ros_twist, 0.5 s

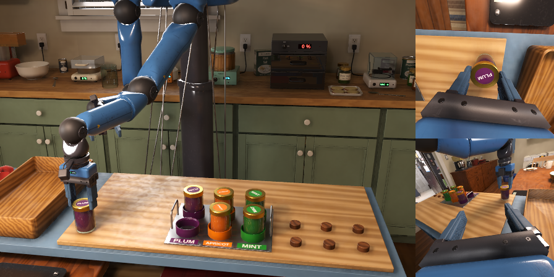R 428 157 184, 33 93 -17, 94 -33 0, 86. L 660 430 104, 0 0 -100, 52 -85 0, 59. Base. Camera 1114 1539 731, -60 -71 -36, -76 65 -2

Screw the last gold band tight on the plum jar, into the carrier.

right_twist: {linear: {x: 0.000, y: -0.001, z: 0.074}, angular: {x: 0.00, y: 0.00, z: 0.00}}
right_gripper: {position: 0.086}
left_twist: {linear: {x: -0.001, y: -0.001, z: 0.074}, angular: {x: -0.01, y: 0.00, z: 0.00}}
left_gripper: {position: 0.049}
cmd_vel: {linear: {x: 0.000, y: 0.000}, angular: {z: 0.000}}
